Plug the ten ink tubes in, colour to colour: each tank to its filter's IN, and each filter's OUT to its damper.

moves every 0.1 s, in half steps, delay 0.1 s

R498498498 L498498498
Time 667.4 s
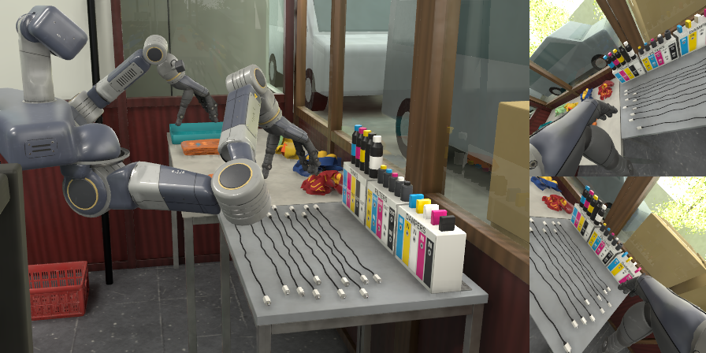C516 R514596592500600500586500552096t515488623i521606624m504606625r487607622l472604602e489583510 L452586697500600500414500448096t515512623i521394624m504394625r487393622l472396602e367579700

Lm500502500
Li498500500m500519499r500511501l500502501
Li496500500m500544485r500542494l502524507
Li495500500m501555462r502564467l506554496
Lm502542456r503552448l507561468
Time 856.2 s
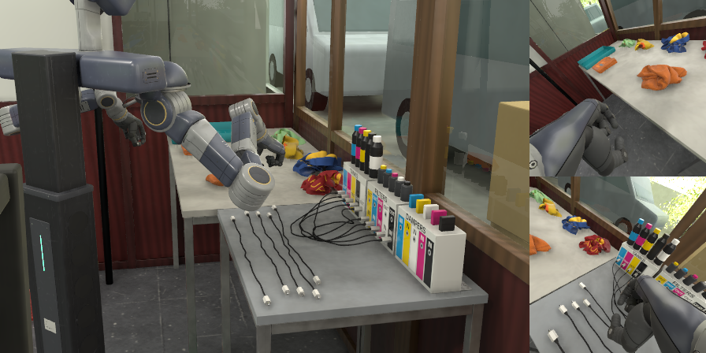C516 R503626706487596523586500551007t517531607i518563608m507544574r490540566l478539560e493611610 L393626782526597496483501401007t518469606i518437608m507456574r490460566l479460559e299595745

hold
R502510512502508500500
R506522529506514501500
R513540552508516503500
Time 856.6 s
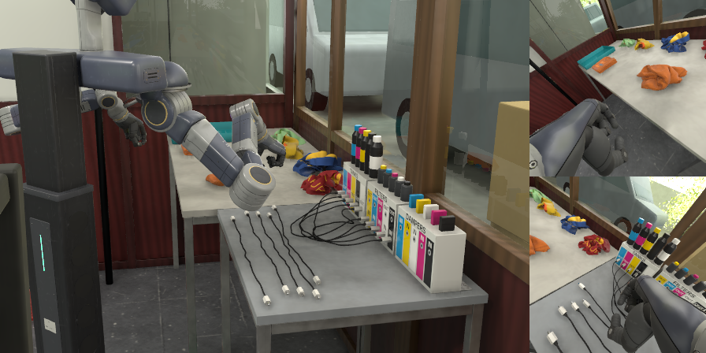C516 R504627708487596523587500549007t517531607i518563608m507544574r490540566l478539560e493612611 L393626783525597496483500401007t518469606i518437608m507456574r490460566l479460559e299595745

R520554567506516503500
R521562573504514501500e503520557
R521564573506514501500e501516555
R519568569506514501500e497518552
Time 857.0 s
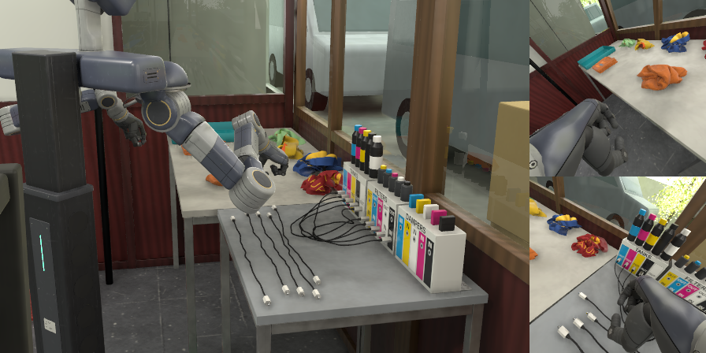C516 R508638722488595528592500538007t517531607i518563608m507544574r490540566l478539560e493617622 L393626783525597496483500401007t518469606i518437608m507456574r490460566l479460559e299595745

R518572563506512501500e491520551
R515576556506512501500e486522547
R514578550506514501500e482522542
R510570534506512501500e482520530
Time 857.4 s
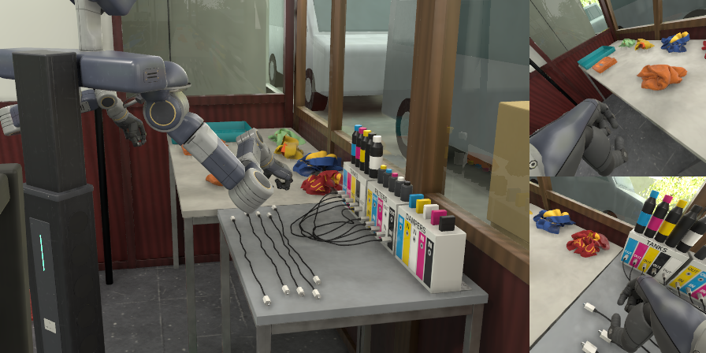C516 R512654736490594533596500530007t517531607i518563608m507544574r490540566l478539560e492621633 L393626783526597496483500401007t518469606i518437608m507456574r490460566l479460559e299595745

R504556517504510501500e482518518
R501534506e487512508
R500514500502504500500e494504503
R500504498502502500500
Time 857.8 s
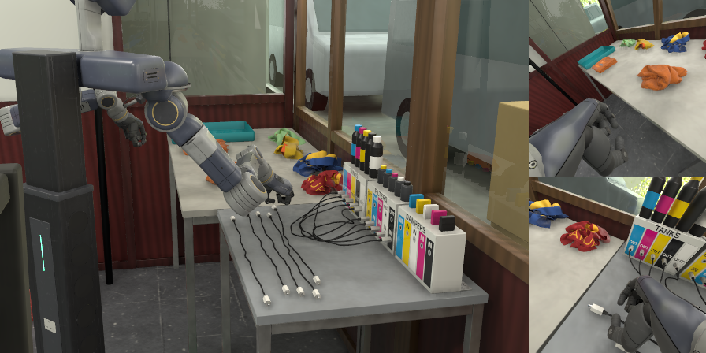C516 R513667741492593536597500523007t517531607i518563608m507544574r490540566l478539560e488625638 L393626783526597496483500401007t518469606i518437608m507456574r490460566l479460559e299595745

R500500498
hold
hold
R494514513
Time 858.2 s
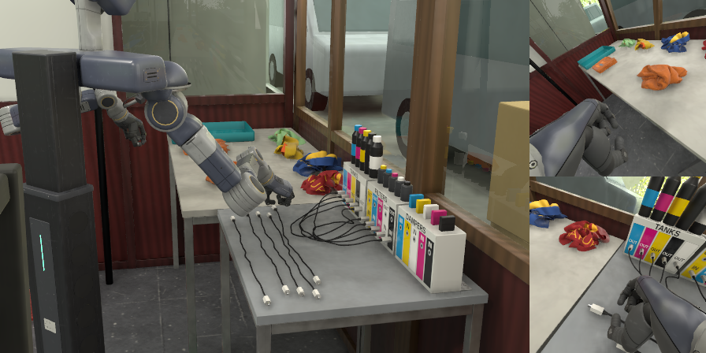C516 R513667741492593536598500522007t517531607i518563608m507544574r490540566l478539560e488625637 L393626783526597496483500401007t518469606i518437608m507456574r490460566l479460559e299595745

R490528529
R491532523
R497528510t500504500i500496500
R500522502t500505500i501495500
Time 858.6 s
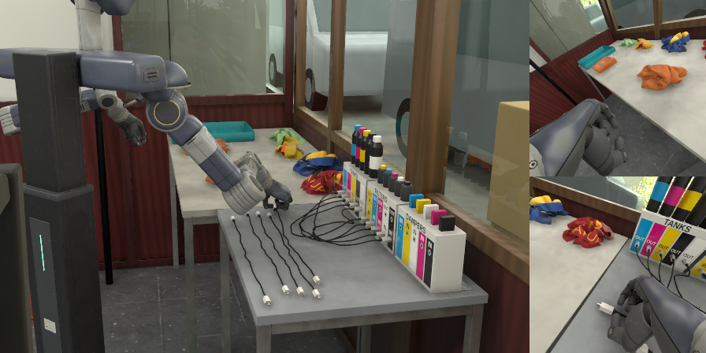C516 R512673746492593536598500522007t517531607i518563608m507544574r490540566l478539560e487625642 L393626783526597496483500401007t518469606i518437608m507456574r490460566l479460559e299595745

R500516498i501495500
Ri501495500
R500502498i500495500
Rt500501500i500495500
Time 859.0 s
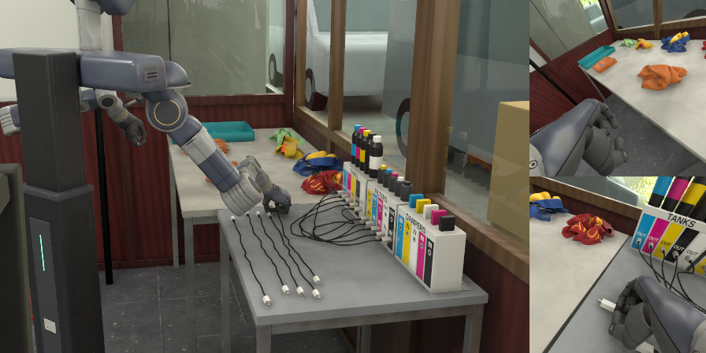C516 R512676746492593536598500522000t518536607i519557608m507544574r490540566l478539560e486626642 L393626783526597496483500401007t518469606i518437608m507456574r490460566l479460559e299595745

Rt500498500i500499500
Rt501508495i502492495m500500498r500500498l501500498
Rt502517488i504484487m500500497r500500497l501500497
R498500498t503522486i505480485m500500497
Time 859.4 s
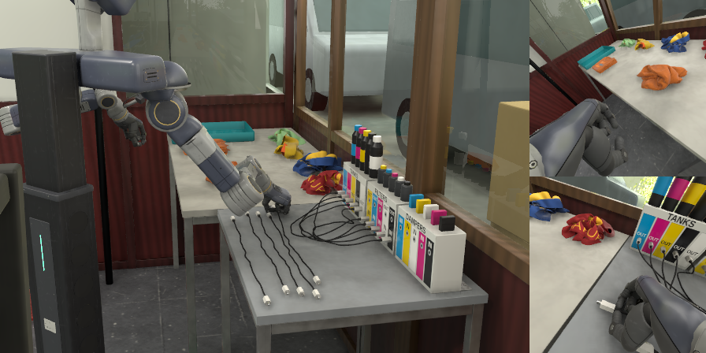C516 R512676746492593536598500522000t518537606i520554607m507544573r490540565l479539559e486626642 L393626783526597496483500401007t518469606i518437608m507456574r490460566l479460559e299595745

Rt502517490i503484490m500500497r500500497l501500497
R500496498t501512494i502488494m500500497r500500497
R504480497500502500500t501511495i502490495m500500497l501500498
R509460493502506502500i502489494m500500497r500500497l500500498e514488498
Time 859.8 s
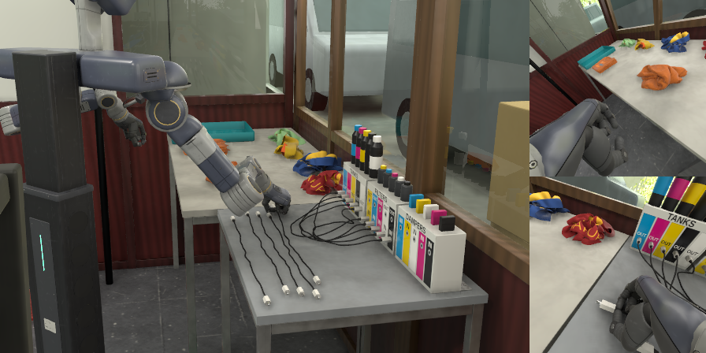C516 R512676746492593536598500522000t517537606i519553607m507544569r491540561l479539556e486626642 L393626783526597496483500401007t518469606i518437608m507456574r490460566l479460559e299595745

R521440479505522507500t502512494m500500497l500500498e515490494
R531428462507538509500e507496493
R542426437508550513500t502514493i503487492m500500497r499501498l500501498e498502482
R551430416510554515500t502516490i503485489m500500497e494504471
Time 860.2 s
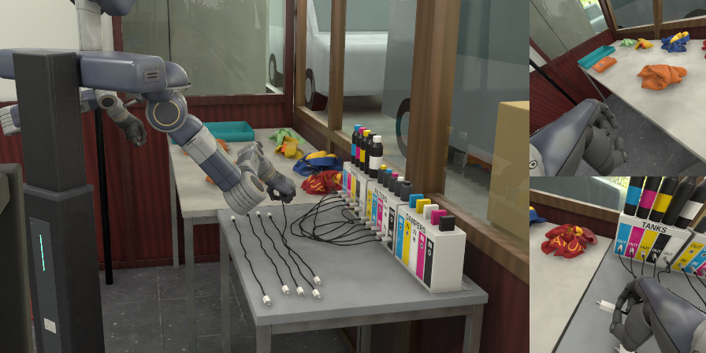C516 R517662741495591542600505502000t517537606i519553608m507544566r491540559l479539553e488625641 L393626783526597496483500401007t518469606i518437608m507456574r490460566l479460559e299595745

R557442401510552515500t503519488i504483487e491508462
R558456393508550513500t503521486i504481485m500501498r500501499l500501499e487508460
R559466389508548513500t504523484i505479484e485508460
R561474389509544511500t504525482i505477481r500501499l500501499e485506462
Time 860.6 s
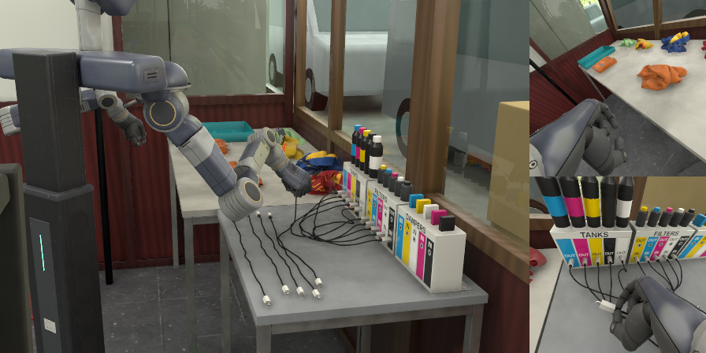C516 R530650719503587549592517464000t517538606i519552607m507544563r490541557l478541552e486627633 L393626783526597496483500401007t518469606i518437608m507456574r490460566l479460559e299595745

R561482389507544511500r500501499e485506464
R561486387506544513500t504523483i505479483e488502470
R561492389508544513500t504520487i504482487m500501499r500501499l500501499e489500472
R563496389509544511500t503516491i503485491m500501498r500501498l500501498e495496475
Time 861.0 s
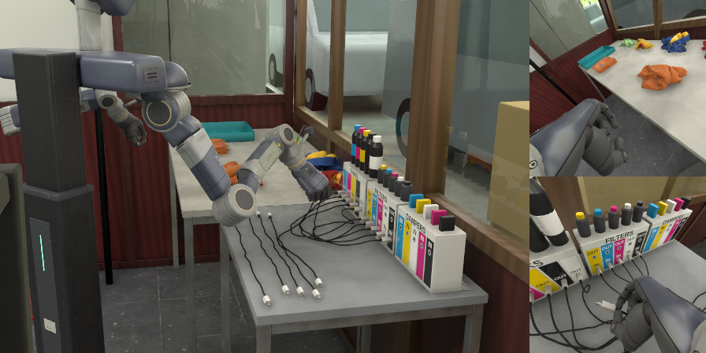C516 R544646695512585552573528438000t517538606i519552607m507545563r490542556l478542551e482628624 L393626783526597496483500401007t518469606i518437608m507456574r490460566l479460559e299595745

R565500389507546511500t502512493i502488493l500501499e503492480
R566504392508548513500t503513493m499500500r499501499e510488485
R570510396510552513500m500500501l500500501e519482490
R571512404510556513500e531476498
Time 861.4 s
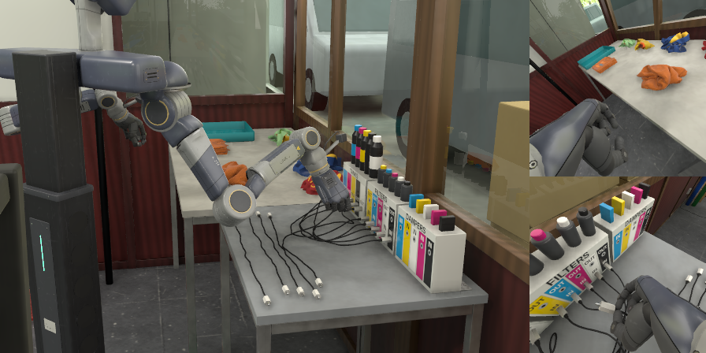C516 R559647671522583551544539419000t516537607i520552608m506546561r490543555l478543550e482627620 L393626783526597496483500401007t518469606i518437608m507456574r490460566l479460559e299595745

R560514429508552513500t503515491i502486490r500500501
R546514456507542511500t503517489i503484488m500499501l501499500
R533512476503526506500t504520487i504482486
R524508489501514504500t503516491i503485490
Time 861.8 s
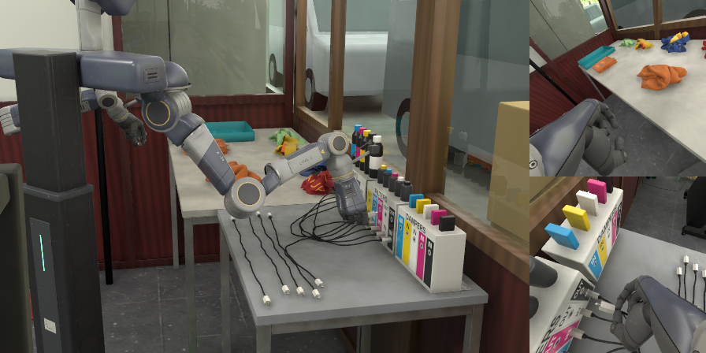C516 R571650658531582547512546412000t516538607i520552608m507546562r490543556l478542551e488622621 L393626783525597496483500401007t518469606i518437608m507456574r490460566l479460559e299595745

R515504496t503513493i503488492
R506502499
hold
hold
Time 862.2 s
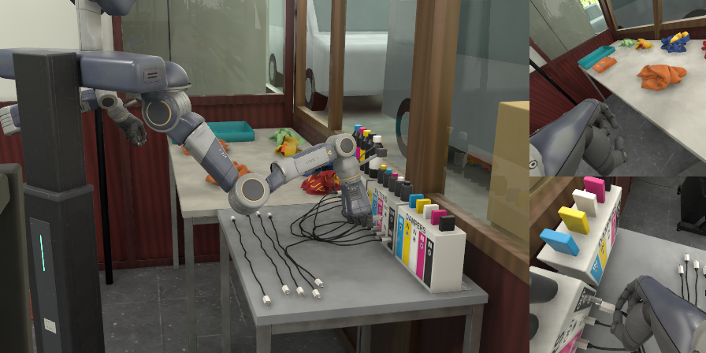C516 R575652657533583546505547412000t516537607i519552608m507545563r490543556l478542550e491620622 L393626783525597496483500401007t518469606i518437608m507456574r490460566l479460559e299595745

hold
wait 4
R506498499498498514500
R512498500496494528500
R516498500496492532500t503515491i503486490
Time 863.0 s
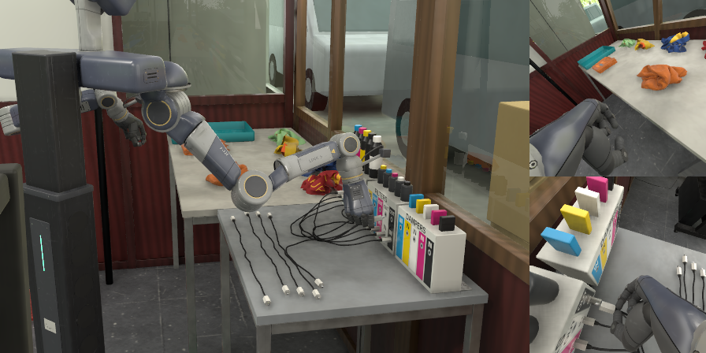C516 R576652656526585546503546411000t516537607i519552608m507545563r490543556l478542550e493618623 L393626783526597496483500401007t518469606i518437608m507456574r490460566l479460559e299595745

R516500500494494529500t503514492i503487492
R512496500497496520500
R508496501
R506498501
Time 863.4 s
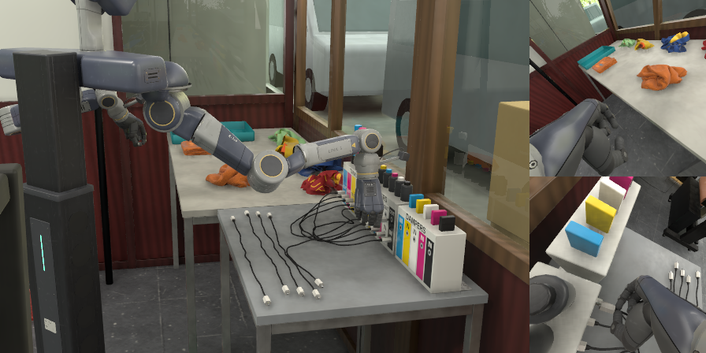C516 R579652657508589544499544410000t516537607i519552608m507545563r490543556l478542550e502607629 L393626783525597496483500401007t518469606i518437608m507456574r490460566l479460559e299595745

R506498501
R506498499
R506498501
R506498503501502496500
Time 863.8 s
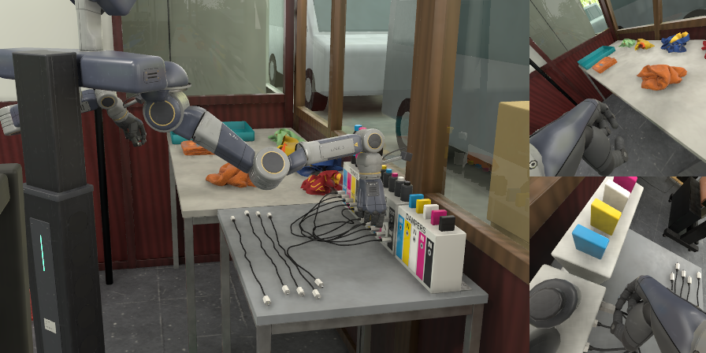C516 R580652657508589544499544410000t516537607i519552608m507545563r490543556l478542550e504605630 L393626783525597496483500401007t518469606i518437608m507456574r490460566l479460559e299595745

R508496503501502494500t503516490i503485489
R508496501501502494500t504519488i504483487
R510496501501502494500t505521486i505481485
R510496503501502494500t506523484i505479483
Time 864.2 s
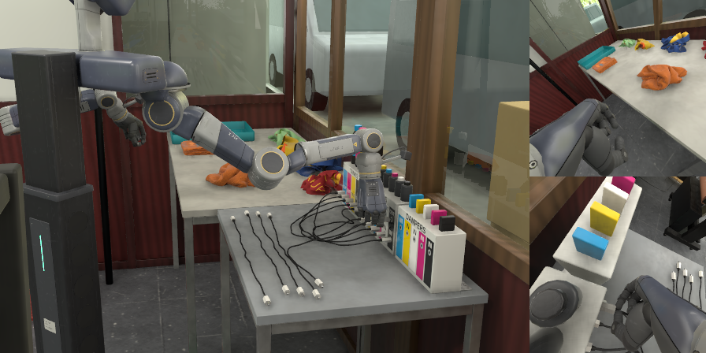C516 R581652657511589544498545411000t515538606i519552608m507545563r490543556l478542550e503605630 L393626783526597496483500401007t518469606i518437608m507456574r490460566l479460559e299595745

R510496503501502494500t507525482i506477481
R510496503t507526481i506476480
hold
hold
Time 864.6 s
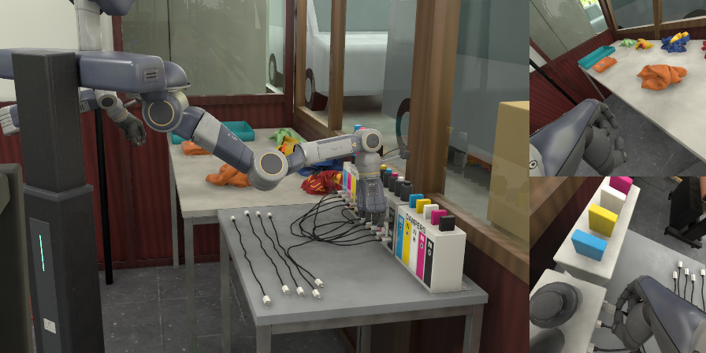C516 R581652657514589544498545411000t515539606i519552608m507545563r490543556l478542550e503606630 L393626783526597496483500401007t518469606i518437608m507456574r490460566l479460559e299595745

hold
R508494503
R510494503501500496500
R514494504501502492500
R517494506504502488500
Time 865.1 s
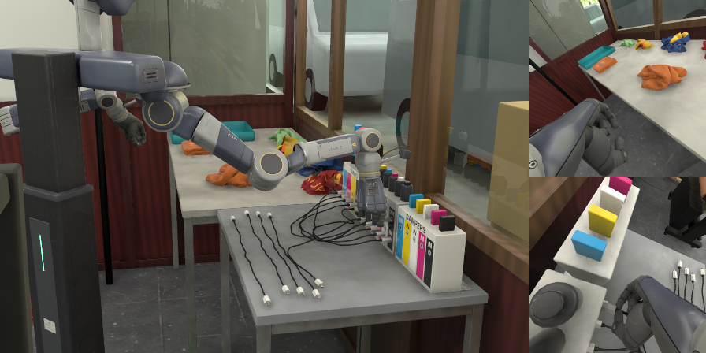C516 R582652657515589544498545411000t515539607i519553608m507545563r490543556l478542550e503606630 L393626783526597496483500401007t518469606i518437608m507456574r490460566l479460559e299595745

R519492507504502488500
R523492507502502488500
R527492508
R529492508
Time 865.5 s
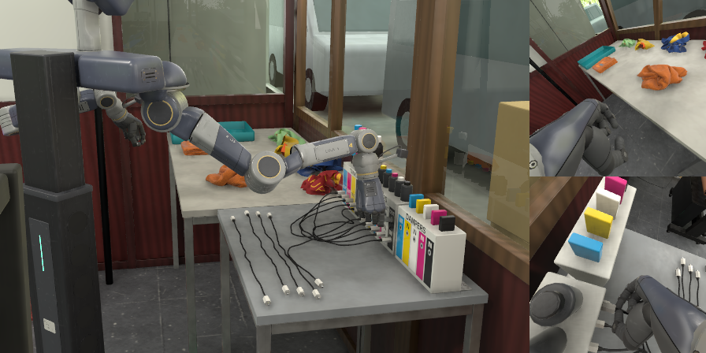C516 R583652658521587544498546411000t514539607i519553609m507545563r490543556l478542550e502608630 L392626783526597496483500401007t518469606i518437608m507456574r490460566l479460559e299595745

R527490510t507525480i506474478
R531488510
R531488510
hold
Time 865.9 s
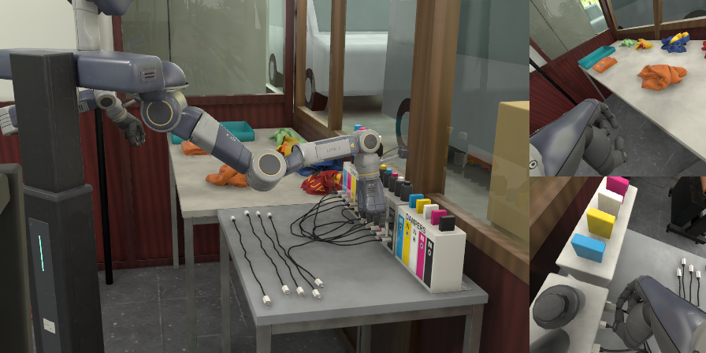C516 R583652658521587544497546411000t514541607i519554609m507545563r490543556l478542550e503607631 L392626783526597496483500401007t518469606i518437608m507456574r490460566l479460559e299595745

hold
R512490504
R494492497i507474479e489514476
R492492497t506517487i505480485m500500503r500499502l500499501
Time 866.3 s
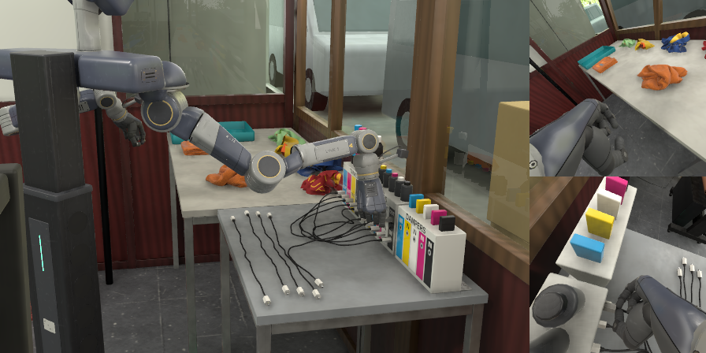C516 R583652658522587545498546411000t514541607i519555609m507545563r490543556l478542550e502608630 L393626783526597496483500401007t518469606i518437608m507456574r490460566l479460559e299595745

Rt504504495i501495494m500499506r500498506l501499503
Rt503492499i499507498m500499510l501498507
R496492499t503491500i499509499r500499508l501499505
Rt503490501i499509500l500499503
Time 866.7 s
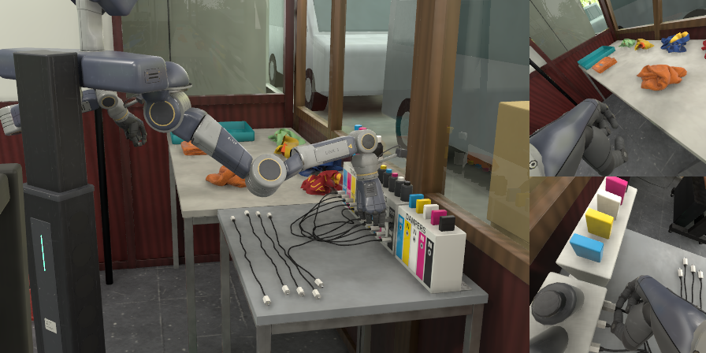C516 R583651658522587545499546411000t517537605i519558607m507543571r490541561l479540555e501609628 L393626783525597496483500401007t518469606i518437608m507456574r490460566l479460559e299595745

Rt501495501i500504501m500500502r500499503l500500502
Rt500499500r500500501
Rl500500502
Ri500499500
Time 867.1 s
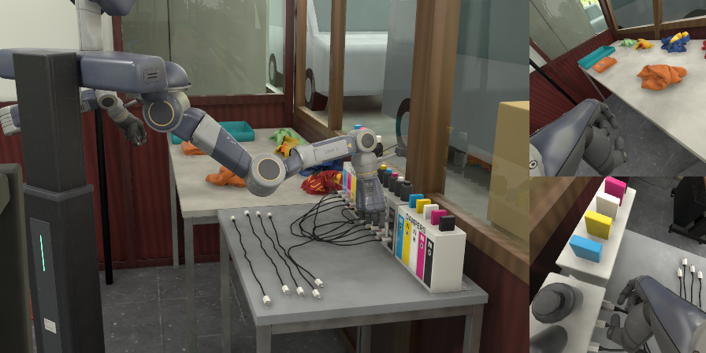C516 R583651658522587545499546411008t518530607i518564608m507543574r490540566l478540558e501609628 L393626783525597496483500401007t518469606i518437608m507456574r490460566l479460559e299595745

R494496497
R484486496l501500501
R472476494500498500500
R457474505499486496500
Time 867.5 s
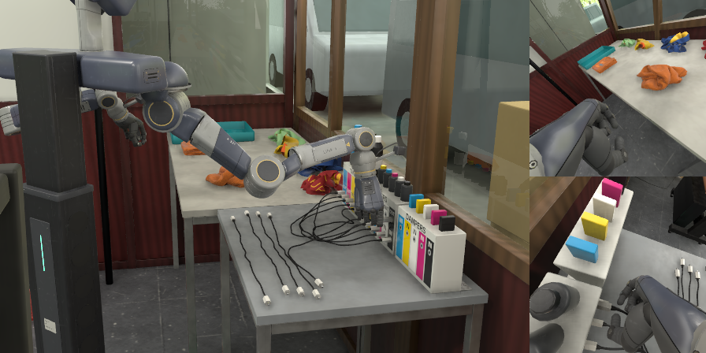C516 R581649657522587545499546411007t518531606i518563608m507543574r490540566l479539559e500610627 L393626783525597496483500401007t518469606i518437608m507456574r490460566l479460559e299595745

R443478517497470490500
R429484537494456485500
R414492555492446485500e450546477
R409500567494446485500e450542483
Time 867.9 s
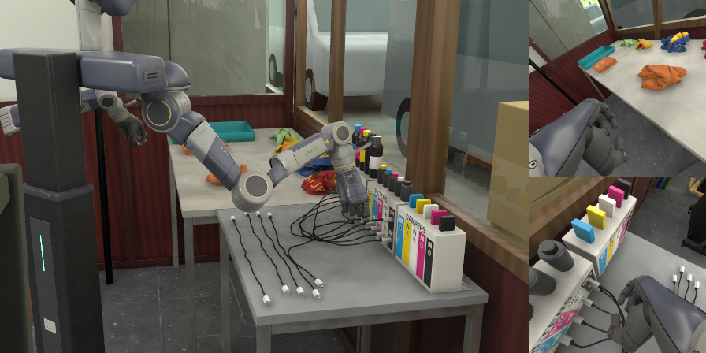C516 R567645663518587547526542413007t518531606i518563608m507543574r490540566l479539560e493618622 L393626783525597496483500401007t518469606i518437608m507456574r490460566l479460559e299595745

R410504573494450485500e453540492
R411508577494452485500e458536501
R413514577496454485500e459532503
R415518578496456487500e463528507
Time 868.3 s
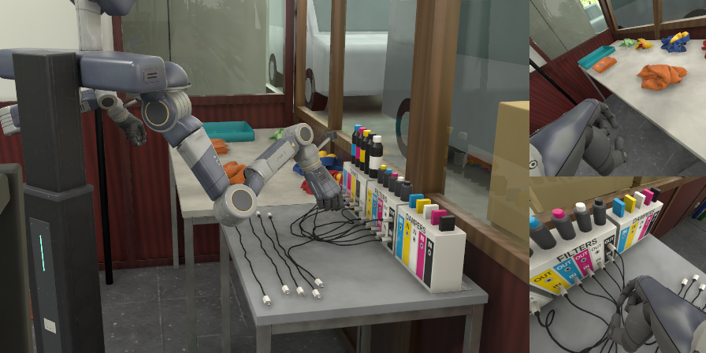C516 R547647680510587548561532428007t518531606i518563608m507543574r490540566l479539560e482626619 L393626783525597496483500401007t518469606i518437608m507456574r490460566l479460559e299595745

R417520578496458487500e468524510
R419524580496456487500e472520511
R421526581494456485500e474516511
R423530581494454485500e481512510
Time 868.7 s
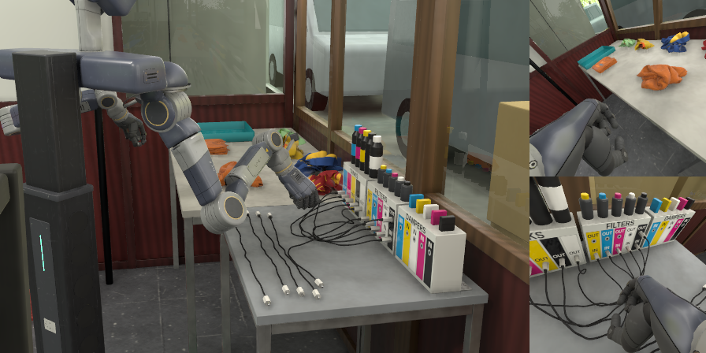C516 R529652697503589546584522451007t518531606i518563608m507543574r490540566l479539560e475632621 L393626783525597496483500401007t518469606i518437608m507456574r490460566l479460559e299595745

R423534581494450485500e487508508
R430538576494446483500e494506503
R439540569494444483500
R457534549494452485500
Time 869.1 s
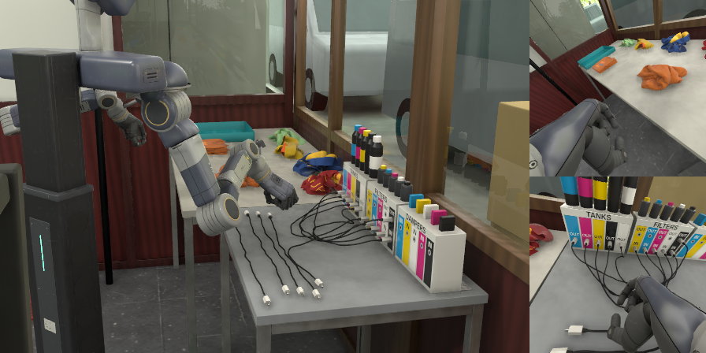C516 R513660715498591541599509486007t518531606i518563608m507543574r490540566l479539560e472634623 L393626783526597496483500401007t518469606i518437608m507456574r490460566l479460559e299595745

R474528531496460487500
R488522517497472492500e512488487
R495516507499482496500e511490489
R500510500500492498500e505496495
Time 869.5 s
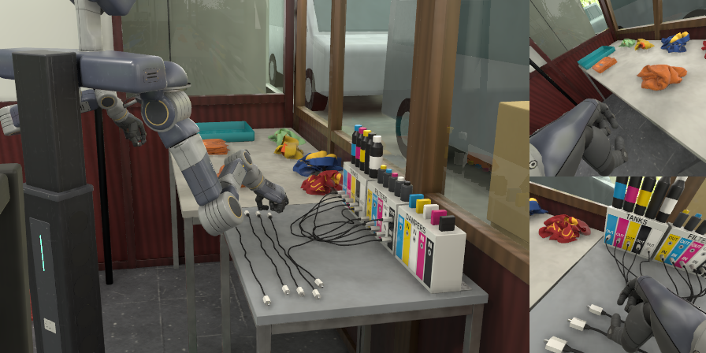C516 R507666721495593537599500513007t518531606i518563608m507543574r490540566l479539560e473633622 L393626783526597496483500401007t518469606i518437608m507456574r490460566l479460559e299595745

R502504498
R502500498
hold
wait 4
R500500498
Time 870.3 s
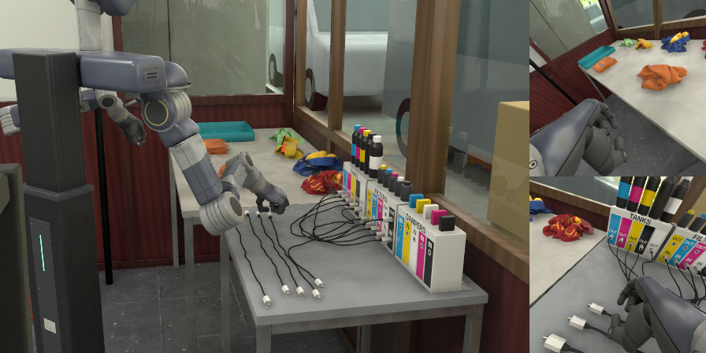C516 R508667722494593537599500515007t518531606i518563608m507543574r490540566l479539560e474632621 L393626783526597496483500401007t518469606i518437608m507456574r490460566l479460559e299595745

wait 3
R496514516
R492530531500502500500
R492534527
R496528512t500504500i500496500
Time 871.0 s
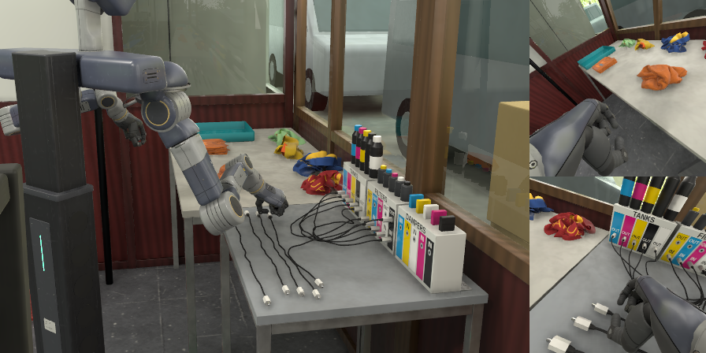C516 R507670725495593537599500514007t518531606i518563608m507543574r490540566l479539560e474633624 L393626783526597496483500401007t518469606i518437608m507456574r490460566l479460559e299595745

R500522500t500505500i500495500
R498516498i500495500
R500508498i501495500
Ri501495500
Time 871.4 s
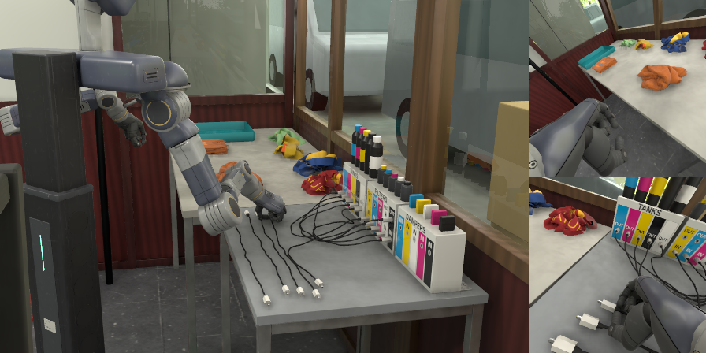C516 R507676727495593537599500514001t518535607i518559608m507543574r490540566l479539560e472634626 L393626783526597496483500401007t518469606i518437608m507456574r490460566l479460559e299595745

Rt500502500i501495500
Rt500502498i500496498
Rt501513492i502487491m500500498r500500498l500500498
Rt503522485i505479484m500500497r500500497
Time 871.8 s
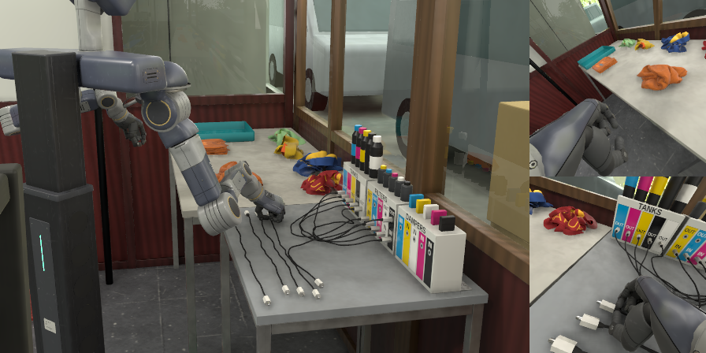C516 R507676727495593537599500514000t518536607i519554608m507543574r490540566l479539560e472634626 L393626783526597496483500401007t518469606i518437608m507456574r490460566l479460559e299595745

Rt503524483i505478482m500500497l501500497
Rt503522485i504480485m500500497r500500497
Rt503518489i504484489m500500497r500500497l501501498
Rt502514492i503487492m500500497l500500498
